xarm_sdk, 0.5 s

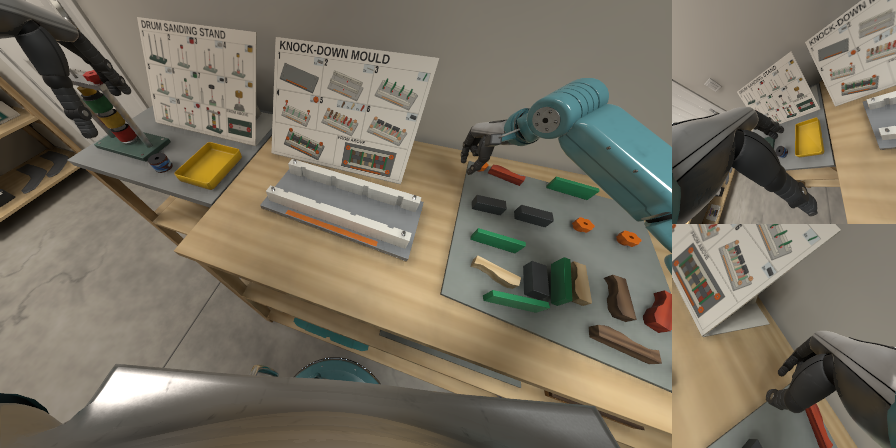R 633 -295 913, 1 0 -100, 99 13 1, 14, tips 15 25 124, 16 66 125, 6 43 74. L 466 365 1122, 0 0 -100, -97 -25 0, 96, tips 15 12 123, 21 -106 124, 4 -106 125. Base. Camera 163 5 1292, 57 4 -82, 7 -100 0
right.set_servo_cartesian([633.1, -295.1, 912.6, 179.7, -0.1, 97.2])
right.set_gripper_position(128)
right.move_thumb(15.4, 25.1, 124.3)
right.move_index(15.6, 65.6, 125.2)
right.move_middle(5.8, 43.4, 73.9)
left.set_servo_cartesian([465.9, 364.7, 1121.6, -180.0, -0.1, -75.5])
left.set_gripper_position(850)
left.move_thumb(15.2, 12.0, 123.1)
left.move_index(21.2, -105.7, 124.2)
left.move_middle(4.1, -106.2, 125.3)
base.move(0.0, 0.0, 0.0)

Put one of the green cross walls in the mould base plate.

right.set_servo_cartesian([642.2, -365.6, 912.5, 179.7, 0.4, 102.0])
right.set_gripper_position(110)
right.move_thumb(15.1, 27.3, 123.9)
right.move_index(15.6, 66.3, 125.9)
right.move_middle(6.8, 43.4, 74.2)
left.set_servo_cartesian([466.0, 364.9, 1121.4, -180.0, -0.1, -75.5])
base.move(-0.1, -0.2, 0.0)
